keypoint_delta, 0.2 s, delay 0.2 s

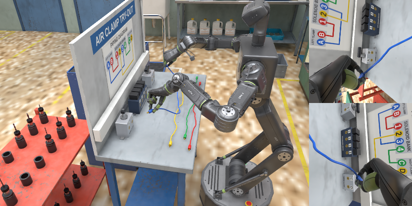R 52 781 1630, -25 82 51, -89 1 -46, 2, tips 15 36 124, 17 61 125, 6 45 63, -10 42 56, -22 42 51. L -44 781 1120, -42 83 -37, 65 -1 -76, 3, tips 15 -35 124, 16 -60 125, 7 -45 62, -10 -43 56, -22 -42 51. Base. Camera 996, -2 55 83, 100 4 0

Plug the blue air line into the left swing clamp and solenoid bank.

R485503438463502478476502475t502515495i501485494m500500501r500500500l500500500 L487503502473502535487502534t505471486i506530485m500500500r500500500l501501501 B500500500
